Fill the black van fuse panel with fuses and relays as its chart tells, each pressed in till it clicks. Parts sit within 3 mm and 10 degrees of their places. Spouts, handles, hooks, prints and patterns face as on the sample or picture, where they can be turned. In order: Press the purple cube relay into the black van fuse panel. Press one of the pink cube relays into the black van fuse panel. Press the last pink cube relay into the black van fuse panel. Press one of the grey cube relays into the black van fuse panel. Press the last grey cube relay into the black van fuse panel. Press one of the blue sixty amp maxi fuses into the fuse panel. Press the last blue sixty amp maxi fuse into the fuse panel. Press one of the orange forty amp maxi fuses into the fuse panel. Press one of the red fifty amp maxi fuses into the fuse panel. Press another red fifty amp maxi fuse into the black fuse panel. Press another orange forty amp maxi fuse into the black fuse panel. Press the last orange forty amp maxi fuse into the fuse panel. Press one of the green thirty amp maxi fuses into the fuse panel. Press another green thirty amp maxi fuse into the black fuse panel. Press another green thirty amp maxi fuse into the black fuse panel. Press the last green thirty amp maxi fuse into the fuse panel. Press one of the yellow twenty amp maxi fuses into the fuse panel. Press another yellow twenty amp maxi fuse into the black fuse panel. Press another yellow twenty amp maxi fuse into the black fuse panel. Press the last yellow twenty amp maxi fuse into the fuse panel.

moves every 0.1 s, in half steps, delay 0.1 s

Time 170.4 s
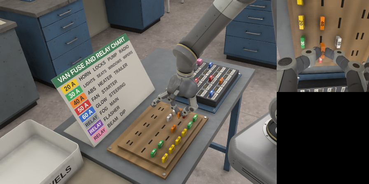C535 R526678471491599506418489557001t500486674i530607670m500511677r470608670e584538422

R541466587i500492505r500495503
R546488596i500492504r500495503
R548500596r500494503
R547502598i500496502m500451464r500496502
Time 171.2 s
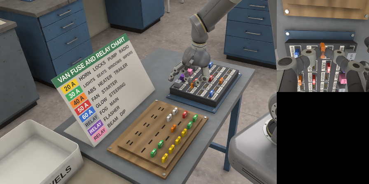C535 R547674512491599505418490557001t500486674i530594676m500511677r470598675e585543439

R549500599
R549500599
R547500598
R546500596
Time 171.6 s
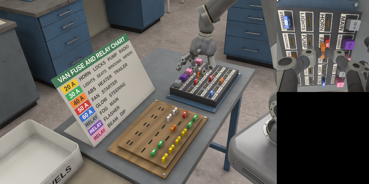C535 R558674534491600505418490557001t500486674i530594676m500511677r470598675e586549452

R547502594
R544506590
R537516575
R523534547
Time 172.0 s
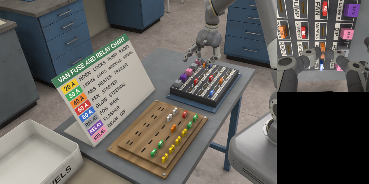C535 R568676553491600505418490557001t500486674i530594676m500511677r470598675e588557466

R511540523e492524527
R504532508
R500520500
hold
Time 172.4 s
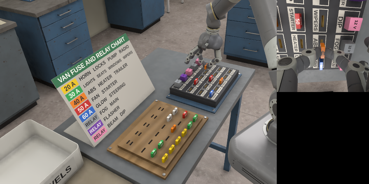C535 R569683556491599505418490557001t500486674i530594676m500511677r470598675e587561470

hold
hold
hold
R498506499
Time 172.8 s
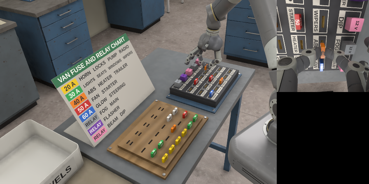C535 R569683556491599506418490557001t500486674i530594676m500511677r470598675e587561470

R497512501
R497518501
R500520500
R501522498
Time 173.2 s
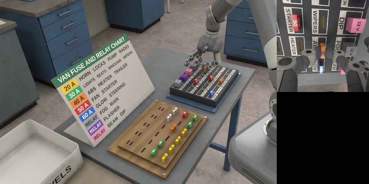C535 R569686557491599506418490557001t500486674i530594676m500511677r470598675e586563471

R501530498
R501536498
R501542498
R501536498
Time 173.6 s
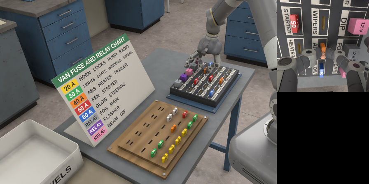C535 R569689557491599507418489557001t500487673i530594676m500511677r470598675e586563472

R500534500
R500520500
R500506500
R500500500
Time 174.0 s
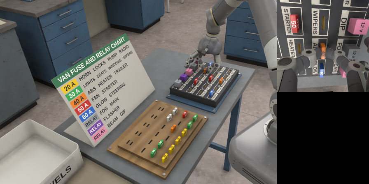C535 R569688557491599506418489557001t500487673i530594676m500511677r470598675e586563472

R500496500
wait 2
Rt500517493m500472486
Rt500501500m500499500
Rt500499500m500501500
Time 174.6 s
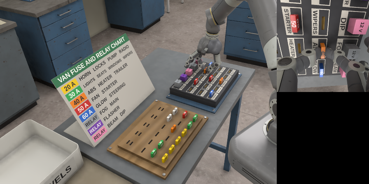C535 R569688557491599506418490557002t500486674i530594676m500511677r470598675e586563472

Rt500498499m500502499
Rt500497499m500502499
hold
Rm500502500
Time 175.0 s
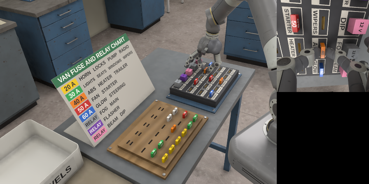C535 R569688557491599506418490557008t500483674i530594676m500514677r470598675e586563472

Rt500499500i500504498m500503500r500503498
R501492498t500499501i500515492m500504500r500515491
R501478498t500498502i500517491m500503501r500516490
R495460490t500497502i500521487r500518488
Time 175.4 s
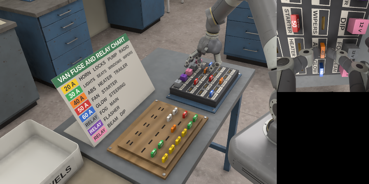C535 R569687556491599506418490557013t500481674i530602672m500518677r470605671e587562471

R486446474i500517488m500502501r500515489
R473452445i500512491r500511491
R459474421i500507494r500507494
R453494408t500499500i500504497
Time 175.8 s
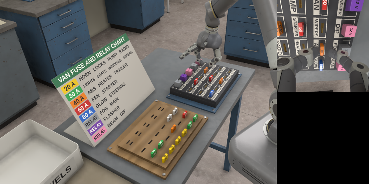C535 R565677548491599506418489557017t500479676i530622659m500519678r470622659e586554460

R450500403
R450500403
R450500403
R452502404
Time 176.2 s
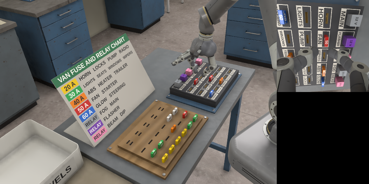C535 R553676526491599507418489557018t500479676i530625657m500520678r470624657e584546446

R452502404
R452500404
R451500406
R451502406
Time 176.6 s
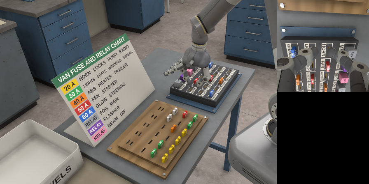C535 R542677505491599506418489557018t500478676i530625657m500520678r470624657e583542434

R452502404
R450502403
R450500403
R452502404
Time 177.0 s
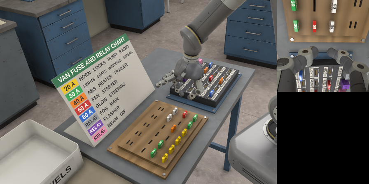C535 R531677484492599506418489557018t500478676i530625657m500520678r470624657e584539425

R452504404
R454514411
R459532421
R473548441
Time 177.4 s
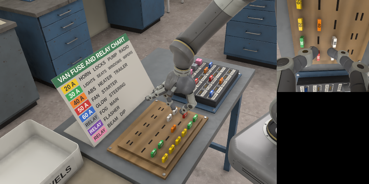C535 R521679463492599507418489557018t500478676i530625657m500520678r470624657e581539421

R485556471
R496550492
R500536500
R502520501
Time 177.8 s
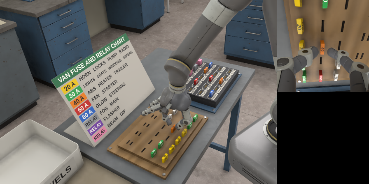C535 R518691458492599506418490557018t500478676i530625657m500520678r470624657e573542425

hold
hold
hold
hold
